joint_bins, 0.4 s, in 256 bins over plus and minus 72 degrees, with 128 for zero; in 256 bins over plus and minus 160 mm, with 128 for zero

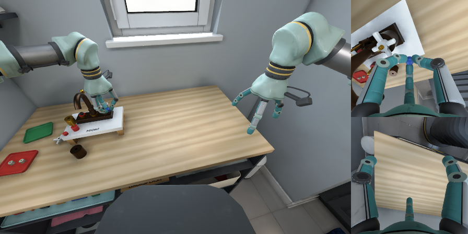R joints 105 54 -83 110 -123 133 100, 439 -282 202, 0 0 -100, 0 100 0, 142, tips 0 -82 147, 71 41 147, -71 41 147. L joints 115 42 -114 85 -105 104 -64, 546 295 150, -1 3 -100, 33 -94 -3, 12, tips 0 14 146, 12 -7 146, -13 -8 146. Torso joints 311. Base. Camera 108 -1 510, 72 -1 -69, -1 -100 0

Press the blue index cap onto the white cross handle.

128 128 128 128 128 128 128 255 128 128 128 128 128 128 128 128 128 128 123 124 104 129 133 107 1 128 128 128 128 128 128 128 128 128 128 128 128 128
